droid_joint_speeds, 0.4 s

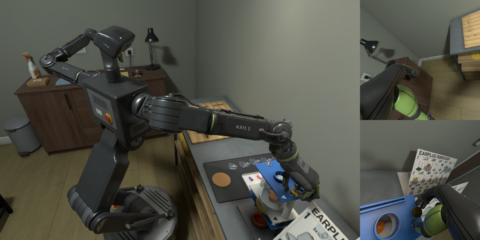R joints 46 133 -73 88 92 -50 51, 118 -770 275, 0 3 -100, 14 -99 -3, 32, tips 14 23 124, 24 71 125, 6 71 125, -10 41 64, -22 40 57. L joints 62 115 -35 112 109 -75 7, 311 483 385, 0 0 -100, -100 0 0, 96, tips 15 12 123, 21 -106 124, 4 -106 125, -13 -107 122, -28 -104 102. Torso joints 395. Base. Camera -415 -793 815, 61 57 -55, 67 -74 -3

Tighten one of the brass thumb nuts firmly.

[0.93, -0.15, -0.14, -0.49, 0.75, -0.28, -2.47, 0.67, 0.000, 0.000, 0.000, 0.000, 0.000, 0.000, 0.000, 0.000, 0.000, 0.000, -0.002, 0.004, 0.000, 0.000, 0.000, 0.00, 0.00, 0.00, 0.00, 0.00, 0.00, 0.00, 0.00, 0.000, 0.000, 0.000, 0.000, 0.000, 0.000, 0.000, 0.000, 0.000, 0.000, 0.000, 0.000, 0.000, 0.000, 0.000, 0.000, 0.000, 0.000, 0.000]
